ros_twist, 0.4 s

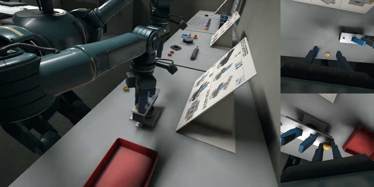R 415 -161 97, 0 0 -100, 47 -88 0, 26. L 426 63 180, 0 -1 -100, -30 -95 0, 62. Base. Camera 485 -604 428, -13 83 -54, 98 20 7

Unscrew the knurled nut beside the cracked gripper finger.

right_twist: {linear: {x: -0.001, y: 0.001, z: 0.000}, angular: {x: 0.00, y: -0.01, z: 0.02}}
right_gripper: {position: 0.041}
left_twist: {linear: {x: 0.000, y: 0.000, z: 0.000}, angular: {x: 0.00, y: 0.00, z: 0.00}}
left_gripper: {position: 0.062}
cmd_vel: {linear: {x: 0.000, y: 0.000}, angular: {z: 0.000}}
